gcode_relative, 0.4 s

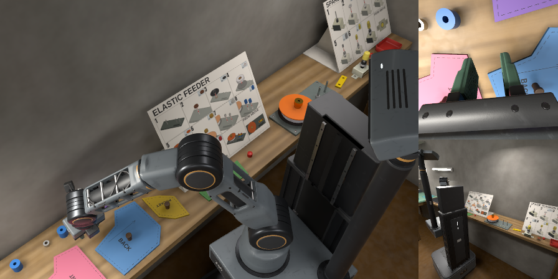R 461 -311 871, 4 -30 -95, -99 -15 1, 34. Base. Camera 488 357 1906, -37 -55 -75, -83 55 0

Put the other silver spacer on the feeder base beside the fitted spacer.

G91 G1 X83.5 Y-43.5 Z-7.9 A-1.3 B-0.5 C0.2 S34.4
